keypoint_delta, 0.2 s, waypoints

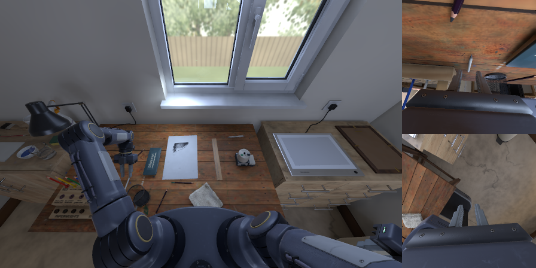R 471 496 -13, 0 100 0, 64 0 -76, 27. L -426 739 314, -2 70 -71, 100 0 -2, 33. Base. Head 0 50. Camera 780, 0 77 64, 100 0 0

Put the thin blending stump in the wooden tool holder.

R500500499499499500499500500 L501520478487500500509500500
